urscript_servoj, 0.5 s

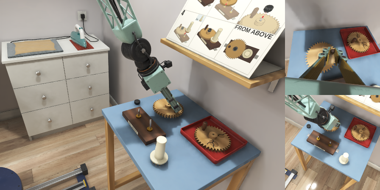R joints 24 59 94 -28 -10 21, 984 -398 77, 56 -17 -81, -28 -96 0, 17. Torso joints 224. Camera 448 -948 594, 46 71 -53, 86 -50 6
servoj([0.4209, 1.0316, 1.6338, -0.4860, -0.1680, 0.3703])
rq_move(230)
set_torso([0.224])

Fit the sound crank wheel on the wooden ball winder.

servoj([0.4150, 0.9988, 1.6821, -0.2738, -0.1695, 0.1986])
rq_move(241)
